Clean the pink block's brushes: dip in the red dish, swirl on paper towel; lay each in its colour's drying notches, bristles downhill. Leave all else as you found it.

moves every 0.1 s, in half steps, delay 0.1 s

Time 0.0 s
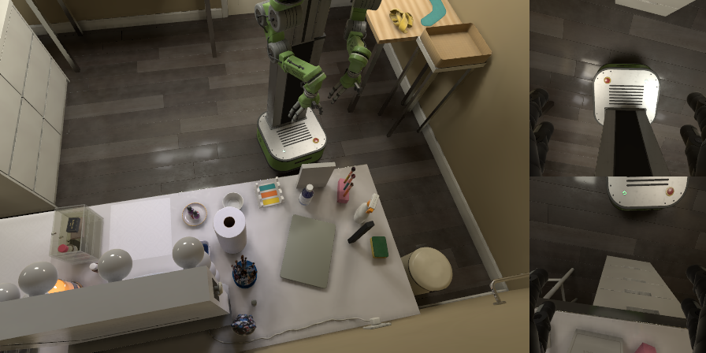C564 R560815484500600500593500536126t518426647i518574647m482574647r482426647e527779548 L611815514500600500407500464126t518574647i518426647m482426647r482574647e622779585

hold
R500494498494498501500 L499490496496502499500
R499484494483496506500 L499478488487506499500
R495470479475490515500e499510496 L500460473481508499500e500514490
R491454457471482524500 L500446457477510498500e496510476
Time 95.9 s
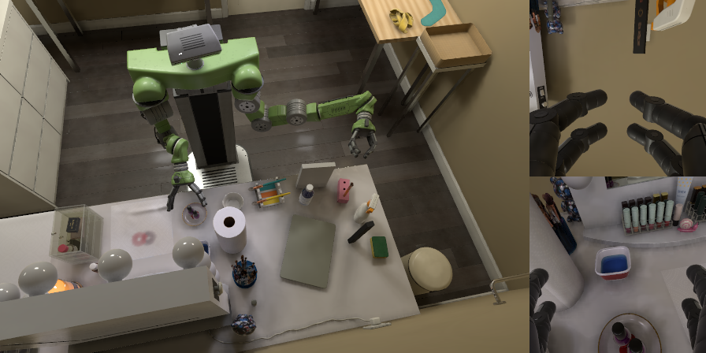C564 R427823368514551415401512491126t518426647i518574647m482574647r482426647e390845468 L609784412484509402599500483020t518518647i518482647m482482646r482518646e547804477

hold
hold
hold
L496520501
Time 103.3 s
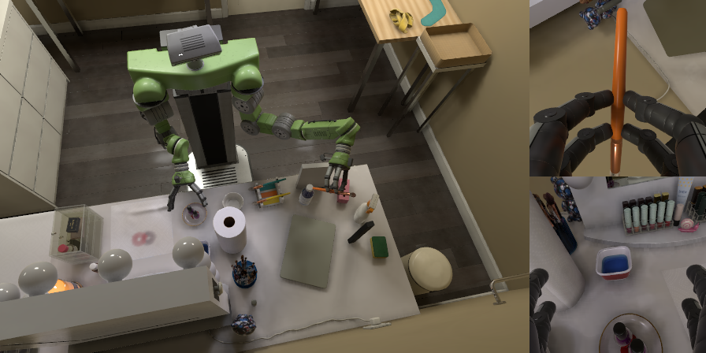C564 R428823368514551415401512491126t518426647i518574647m482574647r482426647e390845467 L577787372476535409560578515006t518511646i518489646m482489646r482511646e533805459

hold
hold
hold
B500497500
B498489500
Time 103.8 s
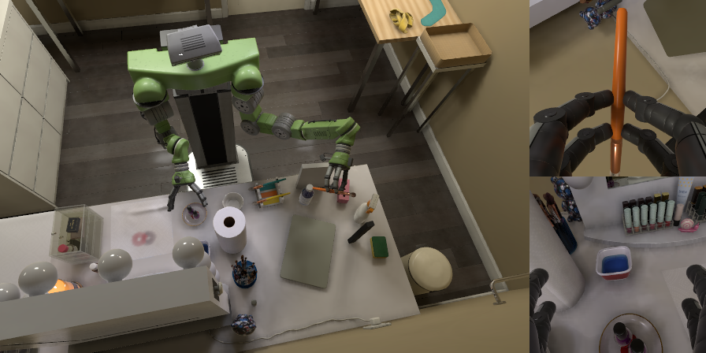C564 R428823368514551415401512491126t518426647i518574647m482574647r482426647e390845467 L577788372477535409560579515006t518511646i518489646m482489646r482511646e532805459

B496477500
B494464499
B492453498
B491445498
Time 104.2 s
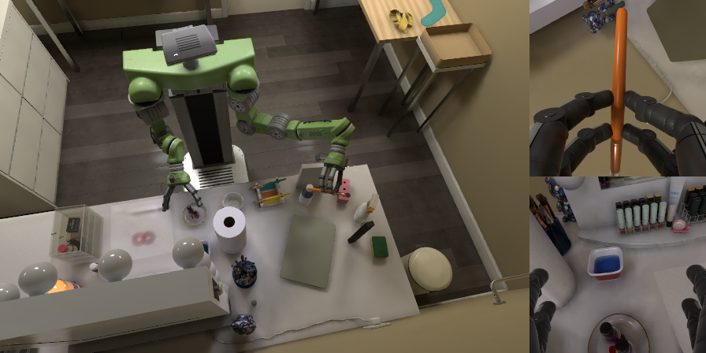C564 R420823368514551415401512491126t518426647i518574647m482574647r482426647e381845468 L569788372476535409560579515006t518511646i518489646m482489646r482511646e524805459

Li500532482 B490438499
L500500502 B489434499
B489434499
B489436498
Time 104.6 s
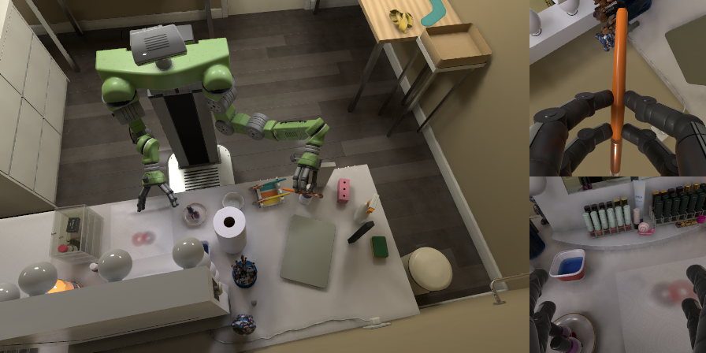C564 R394823368514551415401512491126t518426647i518574647m482574647r482426647e356845467 L542788371476535410560579515006t518511646i518489646m482489646r482511646e498805458

B490439498
B491445498
B493455499
B494465499
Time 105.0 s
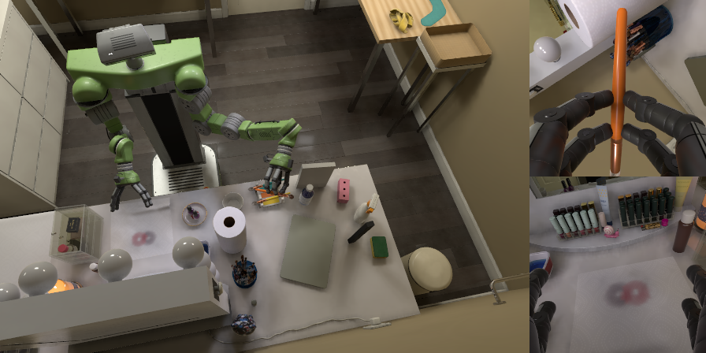C564 R367823368514551415401512492126t518426647i518574647m482574647r482426647e330845467 L515787370476535410560578515006t518511646i518489646m482489646r482511646e473805457

B496477500
B498490500
hold
hold
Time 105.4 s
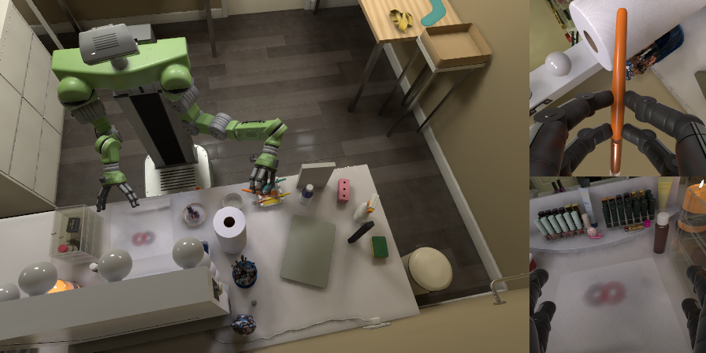C564 R355823367514551415401513492126t518426647i518574647m482574647r482426647e319845467 L504787370476535410560578515006t518511646i518489646m482489646r482511646e462805457

hold
hold
hold
hold
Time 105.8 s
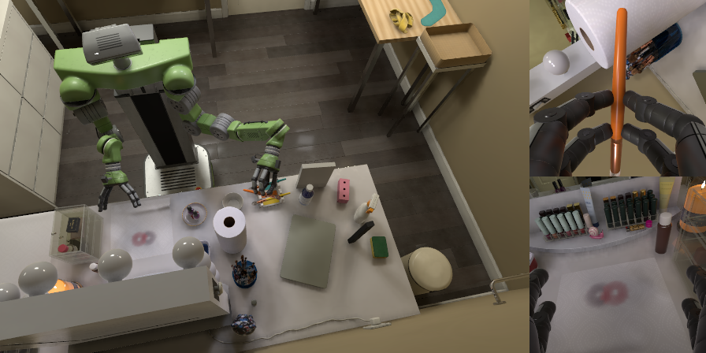C564 R357823367513551415401512492126t518426647i518574647m482574647r482426647e320845467 L506788370475535410560579514006t518511646i518489646m482489646r482511646e462805457

hold
hold
L494500500503490503500
L485500498508480508500
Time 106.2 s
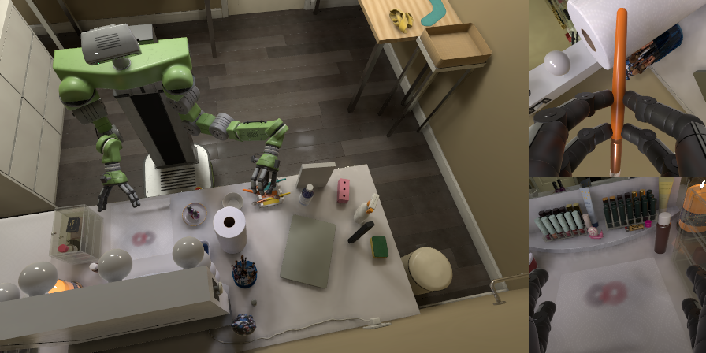C564 R357823367513551415401512492126t518426647i518574647m482574647r482426647e320845467 L505788370475535410560579514006t518511646i518489646m482489646r482511646e462805457

L474502496511472512500
L468502498512468516500
L456504499512462522500
L442502500511456528500
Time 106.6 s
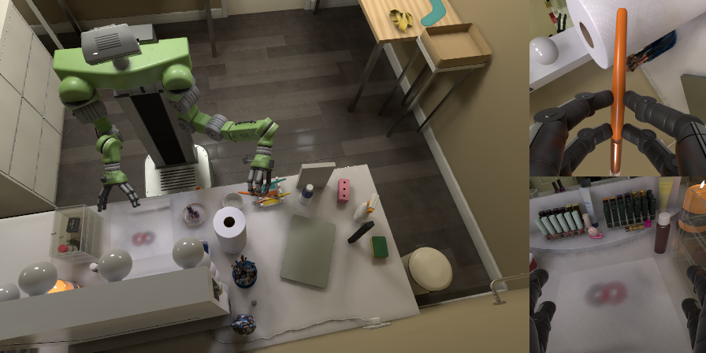C564 R356823367513551415401512492126t518426647i518574647m482574647r482426647e320845467 L502789369489540409549582530006t518511646i518489646m482489646r482511646e455809458

L421502499509452535500
L403502501506450540500
L386504499501448545500
L375506496498448550500
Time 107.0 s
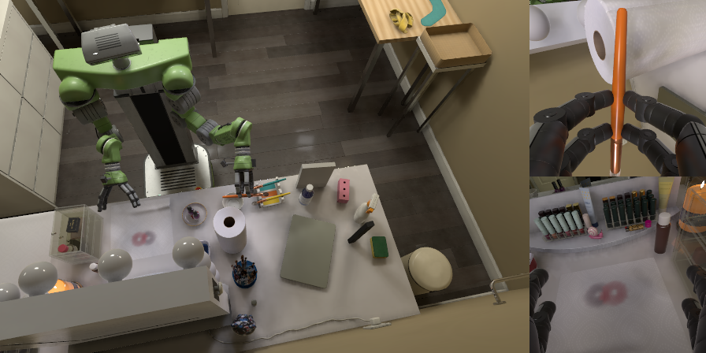C564 R357823367513551415401512492126t518426647i518574647m482574647r482426647e320845467 L487790368509546412516587547006t518511646i518489646m482489646r482511646e444819457

L373512486495452555500
L377518477491456556500
L385530461488460559500
L393540444486462559500
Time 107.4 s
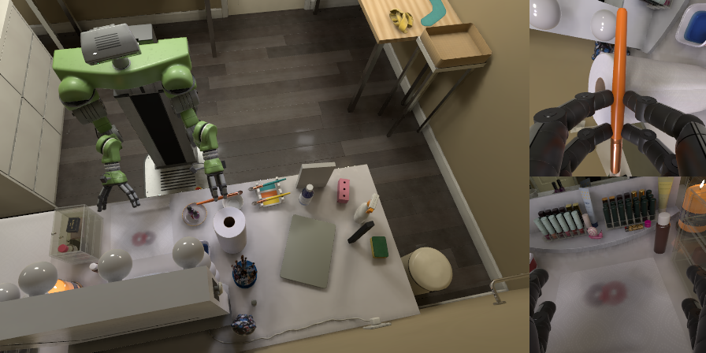C564 R356823367513551415401512492126t518426647i518574647m482574647r482426647e320845467 L462793366522549416467585541006t518511646i518489646m482489646r482511646e430825458

L412552427484464560500
L431560414480468561500
L453566404478472559500
L471572400475476558500
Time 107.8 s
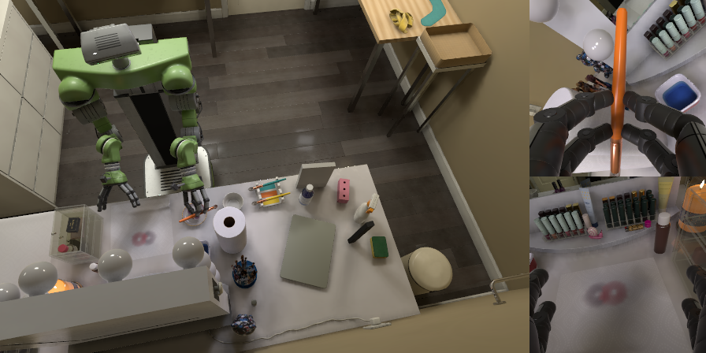C564 R356823367513551415401512492126t518426647i518574647m482574647r482426647e320845467 L443803351523550417426565518006t518511646i518489646m482489646r482511646e423828456

L490574402473478558500
L504574408471478559500
L511562427472480552500
L512550450474484544500
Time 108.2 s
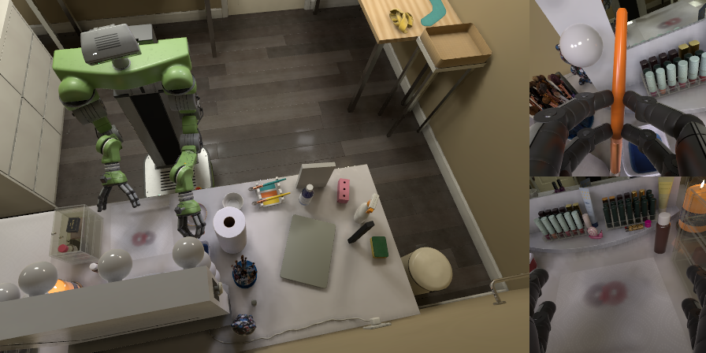C564 R356823367513551415401512492126t518426647i518574647m482574647r482426647e320845467 L439818330519544412405530495006t518511646i518489646m482489646r482511646e423833450

L512534472478488534500
L507520488484492525500i501532482m501531481r501469481
L505508497491496515500
L504502501495498505500i501531482m501531481r501469481
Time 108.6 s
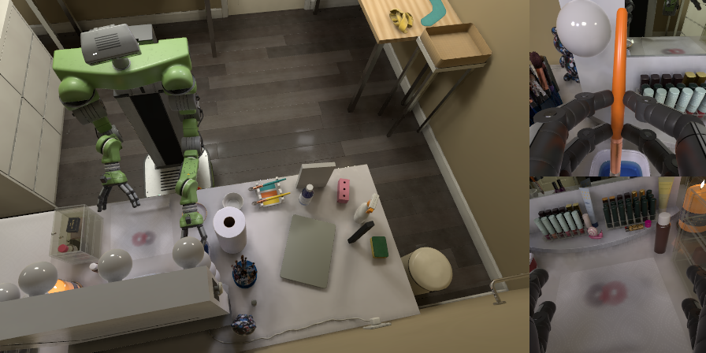C564 R356823367513551415401512492126t518426647i518574647m482574647r482426647e320845467 L440826323517535408401503483006t518511646i518489646m482489646r482511646e423837450

Li501531482m501531481r501470481
Li501531482m501531481r501470481
L500498502i501531483m501531482r501470482
hold
L500500502
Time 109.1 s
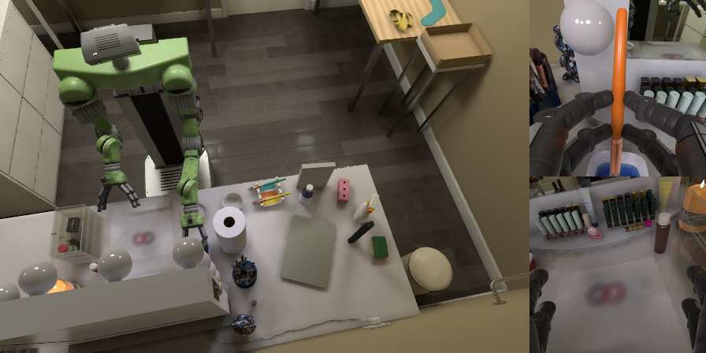C564 R356823367513551415401512492126t518426647i518574647m482574647r482426647e320845467 L441827323517534407402500482006t518511646i518489646m482489646r482510646e423838450

hold
Li501532482m501531481r501470481
Li501532482m501531481r501470481
Li501532482m501531481r501470481
Li501532483m501531481r501470482
L499510502i501532483m501531481r501470482
L497528505i501532483m501531481r501470482
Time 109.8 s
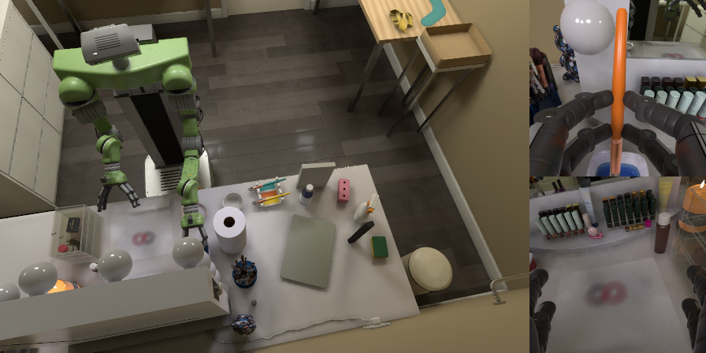C564 R356823367513551415401512492126t518426647i518574647m482574647r482426647e320845467 L441827323517534407402500482006t518511646i518489646m482489646r482510645e423838450

L497548505i501532482m501531481r501470482
L497558503
L499554502i501532482m501531481r501470482
L499544502i501532482m501531481r501470482
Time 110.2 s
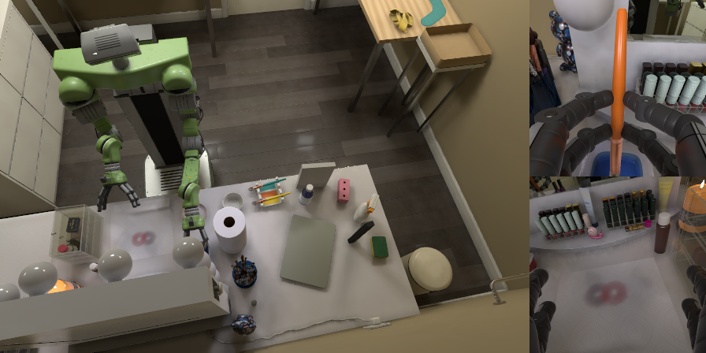C564 R356823367513551415401512492126t518426647i518574647m482574647r482426647e320845467 L440837323517534408402500482006t518511646i518489647m482489646r482510645e423841453

L500530502i501532482m501531481r501470482
L500518502i501532482m501531481r501470482
L500508502i501532482m501531481r501470482
Li501532482m501531481r501470482
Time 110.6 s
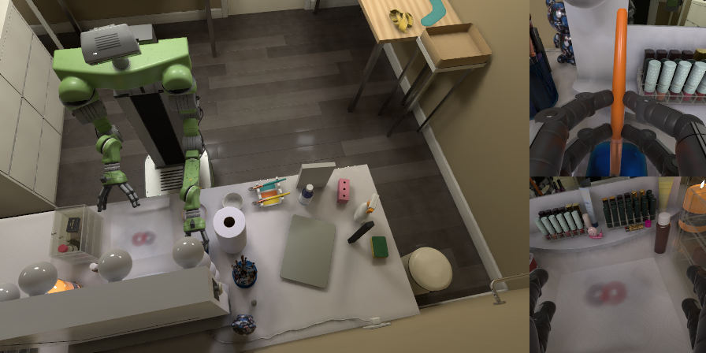C564 R356823367513551415401512492126t518426647i518574647m482574647r482426647e320845467 L440843323517534407402500482006t518511646i518489647m482489646r482510645e423843455

Li501532482m501531481r501470482
Li501532482m501531481r501470482
Lt499477487i501532482m501531481r501470482
Li501532482m501531481r501470482
Li501532482m501531481r501470482
Li501532482m501531481r501470482
Lt500477487i501532482m501531481r501470482
R502508508502496501500 L499496502i501532482m501531481r501470482
R506524515509492504500 L499488502i501532482m501531481r501470482
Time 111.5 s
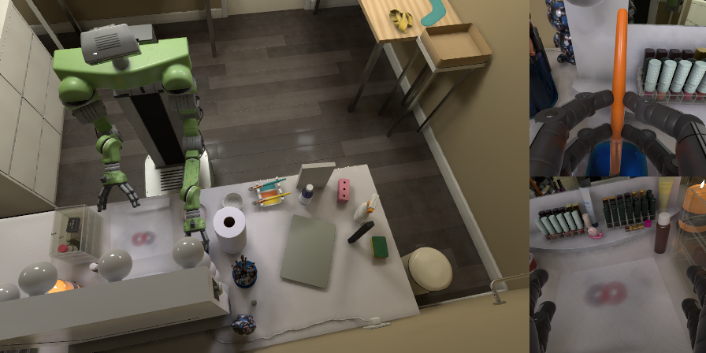C564 R356823367513551415401512492126t518426647i518574647m482574647r482426647e320845467 L440843323517534407402500482006t518511646i518489647m482489646r482510645e423843455

R508544525516488506500 L500474502i501532482m501531481r501470482
R513562534520488507500 L500458502i501532482m501531481r501470482
R516578537525490510500 L500444502i501532482m501531481r501470482
R517594535528494514500 L498436500
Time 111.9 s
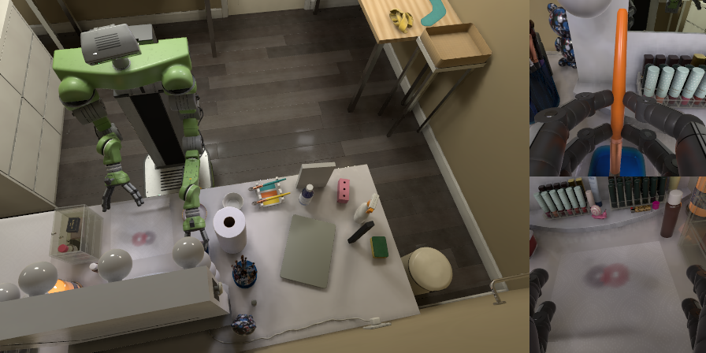C564 R358832372517560422401509486126t518426647i518574647m482574647r482426647e318845470 L440839323517534407402500482006t518511646i518489647m482489646r482510645e423842454

R513598528530498513500 L484442504502508500500
R509590520528500512500 L460460512503524497500
R508572515523500511500 L431480519503538497500
R504556509519500510500 L407496523503548497500
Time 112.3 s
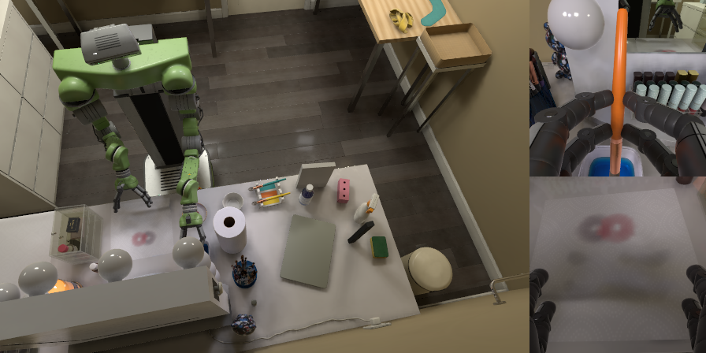C564 R361851378513576436401504485126t518426647i518574647m482574647r482426647e316845472 L436828324510535407401501489006t518511646i518489647m482489646r482510645e423838452

R501540506512500507500 L391506525504558499500
R500526502 L383514525504564501500
R500518502 L381522526503570503500
R500516502 L380528524503574505500
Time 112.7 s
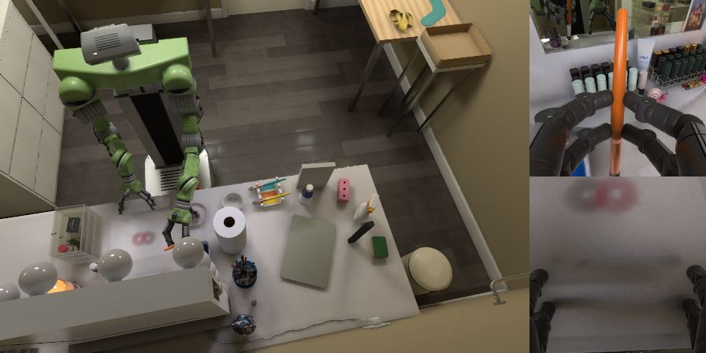C564 R362861379508582443401500485126t518426647i518574647m482574647r482426647e317845470 L414829329476538411404502527006t518511646i518489647m482489646r482510645e423838454

R500510502 L384532523504576507500
R499510502502500500500 L386532522504576507500
L387532526503576505500
L384530531501576506500
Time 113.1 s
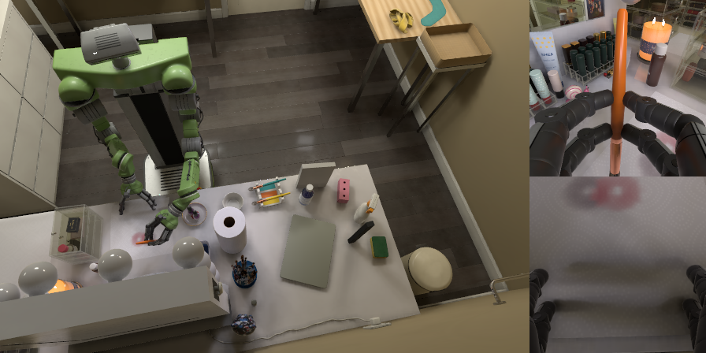C564 R362862379509581443401500485126t518426647i518574647m482575646r482426647e316846471 L389835334434538435430498571006t518511646i518489647m482489646r482510645e423837447

Rm500499501r500499500 L385526535500572506500
L390522538500564506500
Rm500498501 L400518537499554504500
L416516533497542503500
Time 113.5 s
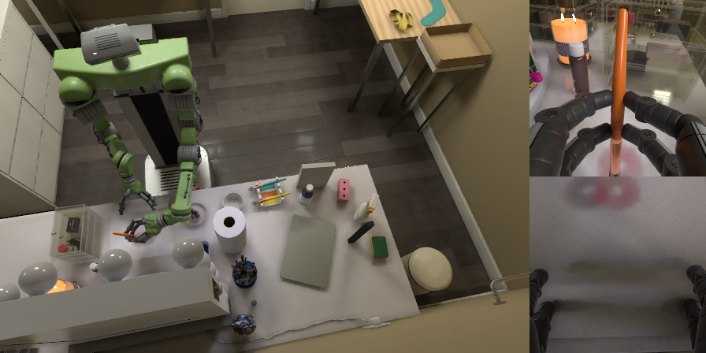C564 R362862379509582443401500485126t518426647i518574647m482575647r482426647e316846471 L365840342410535475472496596006t518511646i518489647m482489646r482510645e421833433

L437514528496532501500
R500510502 L458514521496524499500
L476510512496516499500
L491506504
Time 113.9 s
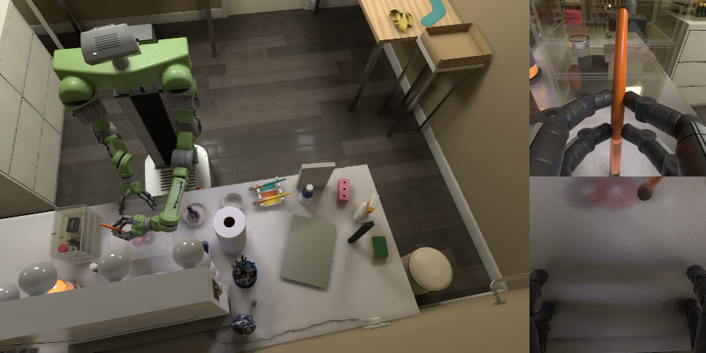C564 R362862379509582443401500485126t518426647i518574647m482574647r482426647e316846471 L351844348406534497497499600006t518511646i518489647m482489646r482510645e416830426

L499502502
hold
hold
Rr500499499 L500500500
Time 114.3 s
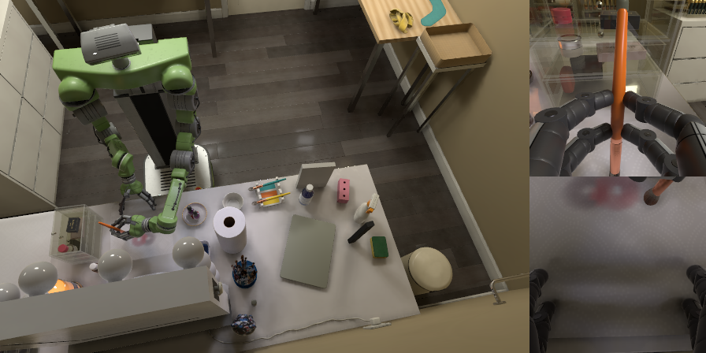C564 R362862379509582443401500485126t518426647i518574647m482574646r482426647e316846471 L349844349406534500500500600006t518511646i518489647m482489646r482510645e416829426

L500502500
L500504500
Rm500498501
L500502502
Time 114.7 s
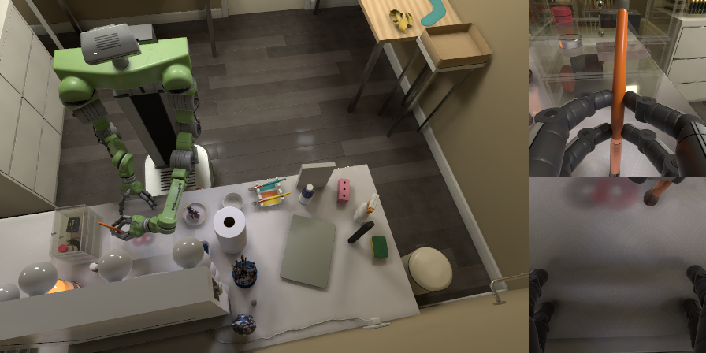C564 R362862379508582443401500485126t518426647i518574647m482574646r482426646e316846471 L349845349406534500500500600006t518511646i518489647m482489646r482510645e416830426

L500504502
hold
L500504500
L500506502
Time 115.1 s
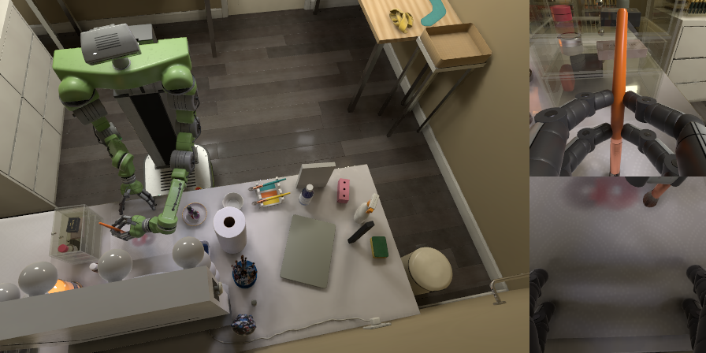C564 R362862379508582443401500485126t518426647i518574647m482574646r482426646e316846471 L349846349406534500500500600006t518511646i518489647m482489646r482510645e416830426

Rm500497501r500500501 L500508502
R500500500500500500500 L500498502
hold
hold
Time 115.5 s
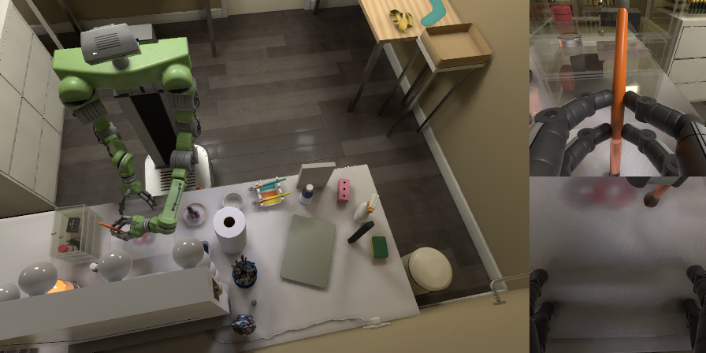C564 R362862379508582443401500485126t518426647i518574647m482573647r482426647e317846470 L349846349406534500500500600006t518511646i518489647m482489646r482510645e416830426

Rm500499500
Rr500501500 L500500502
hold
Rm500500501
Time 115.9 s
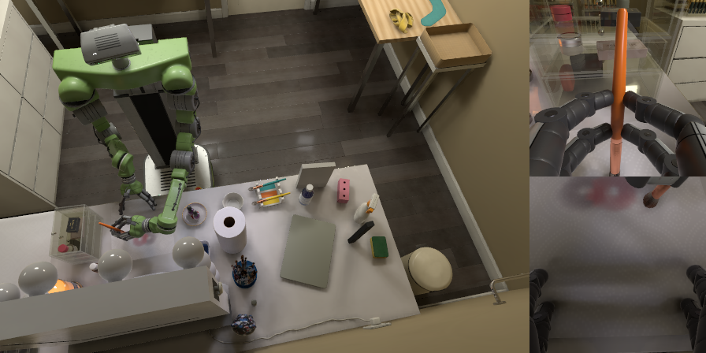C564 R362862379508582443401500485126t518426647i518574647m482573647r482425647e317846470 L349846349406534500500500600006t518511646i518489647m482489646r482510645e416830426

Rm500500501r500501500
R500502502 L498500499
R500508502m500500499r500501500 L488500486i501532482m501532481r501471483
R500510502m500500499 L485500473
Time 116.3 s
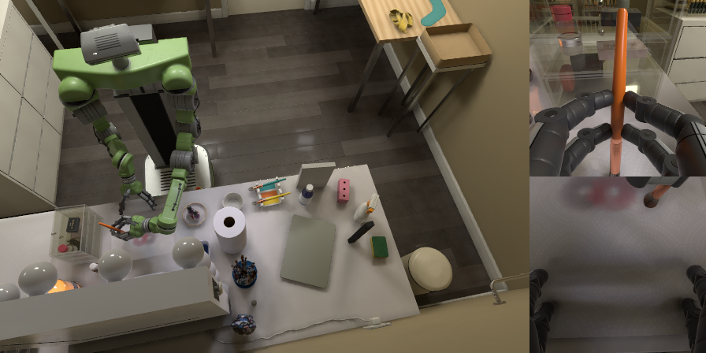C564 R362862379508582443401500485126t518426647i518574647m482573647r482426646e317846470 L349846349406534500500500600006t518511646i518489647m482489646r482510645e415830425

R499510502 L493500456
Rr500501501 L511500452
L535500460
Rr500502501 L549498482
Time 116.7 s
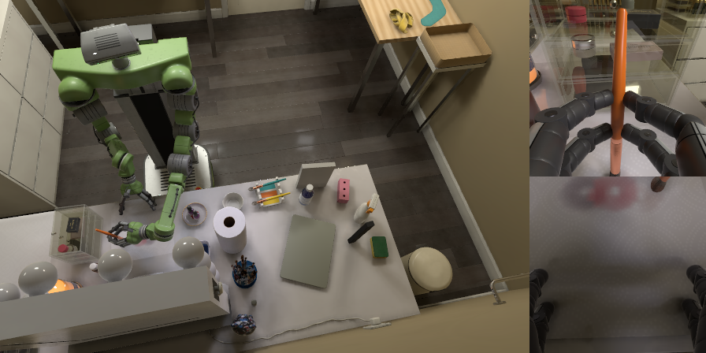C564 R362862379509581443401500485126t518426647i518574647m482574646r482425646e316846471 L348846341406534500500499600006t518511646i518489647m482489646r482510645e415824417

R500510502r500502501 L552498510
Rm500500501r500502501 L542498535
L519498551
L492498551
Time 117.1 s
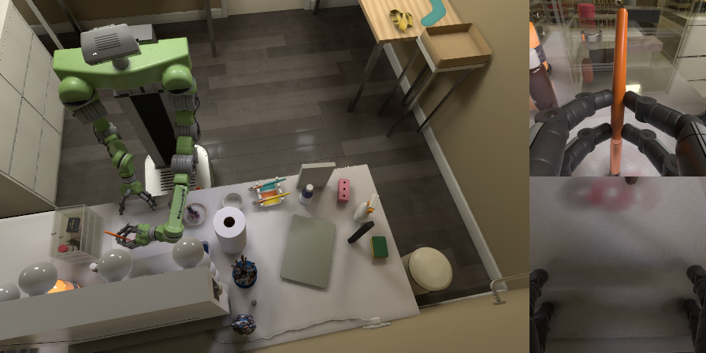C564 R362862379509582443401500485126t518426647i518574647m482574646r482426646e316846471 L358846341406534500499500600006t518511646i518489647m482489646r482510645e419825419

L465500540
L450502521
L447502495
L459500469
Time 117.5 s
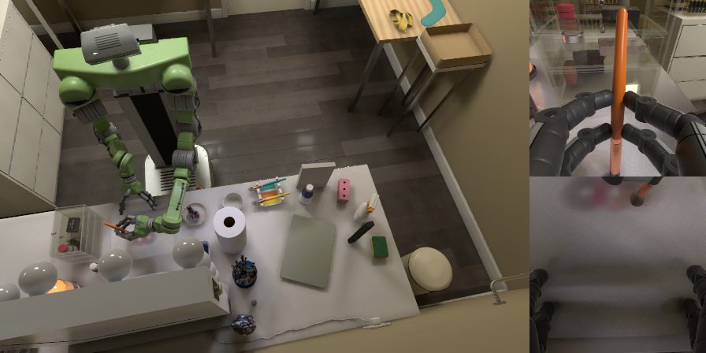C564 R362862379509582443401500485126t518426647i518574647m482574647r482426647e316846471 L353846349406534499499500600006t518511646i518489647m482489646r482510645e417830426

L482500451
L508500451
L533498461
L549498482
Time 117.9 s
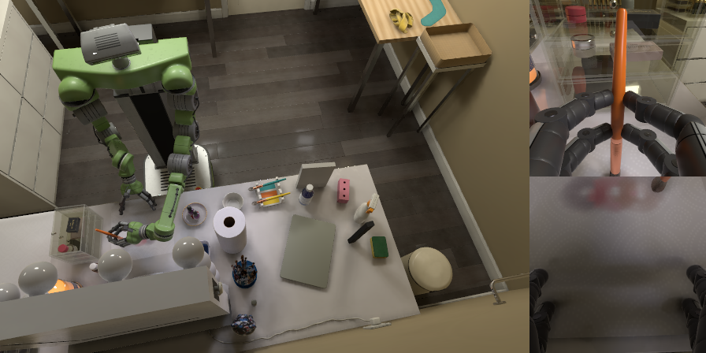C564 R362862379509582443401500485126t518426647i518574647m482574647r482426647e316846471 L348846341406534500500499600006t518511646i518489647m482489646r482510645e415824417

L554498509
L541498533
L518498549
L490500552
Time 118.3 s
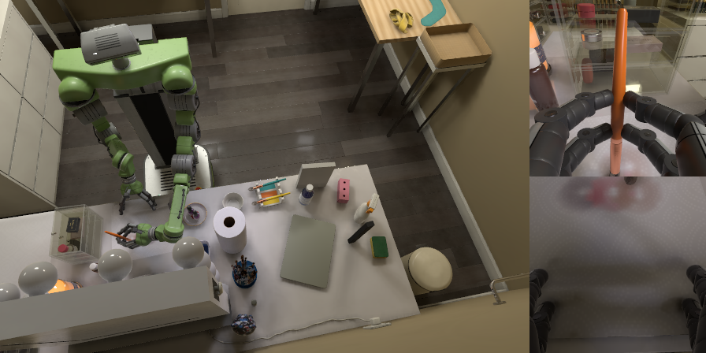C564 R362862379509582443401500485126t518426647i518574647m482574647r482426647e316846471 L358845341406534500499500600006t518511646i518489647m482489646r482510645e419825419

L465500542
L450500521
Rm500499500 L447502493
L459500469
